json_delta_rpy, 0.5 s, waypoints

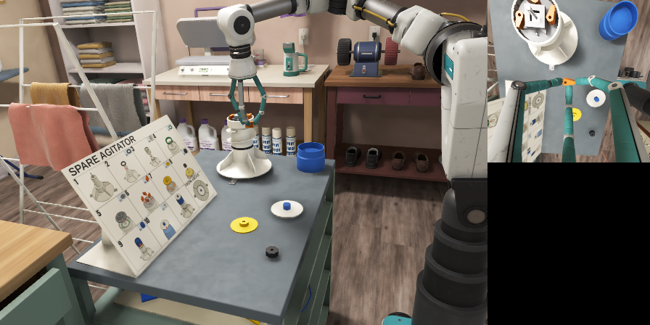R 581 -209 223, -1 -11 -99, -90 43 -4, 14, tips 0 -19 199, 17 10 199, -1 1 198. Base. Camera 214 843 586, 32 -86 -41, -95 -32 -7

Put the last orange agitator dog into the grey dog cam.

{"arm": {"position": {"x": 60.3, "y": -81.3, "z": 46.4}, "rotation": {"roll": -1.7, "pitch": -0.8, "yaw": -14.7}, "grip": 0.00, "thumb": {"thumb_x": 0.0, "thumb_y": 4.9, "thumb_z": -1.4}, "index": {"index_x": -7.1, "index_y": -7.6, "index_z": -2.9}, "middle": {"middle_x": 2.9, "middle_y": -1.2, "middle_z": -1.1}}, "base": {"forward": 0.0, "left": -1.0, "turn_left": 0.0}}
